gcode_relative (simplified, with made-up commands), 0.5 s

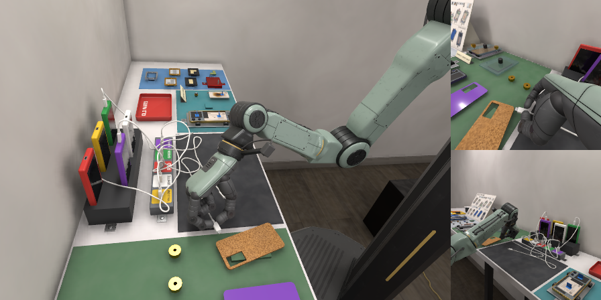R 316 531 27, -40 19 -90, 49 87 -4, 0, tips 22 42 129, 25 68 131, 8 54 77, -14 51 68. Base. Camera 107 832 532, 44 -66 -61, -79 -61 9

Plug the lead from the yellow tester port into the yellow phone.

G91 G1 X-20.9 Y11.3 Z-10.6 A0.4 B0.3 C-0.1 S0.3
M100 (thumb) 0.0 -2.2 0.7
M100 (index) -0.1 2.5 1.5
M100 (ring) 0.0 1.0 -0.7
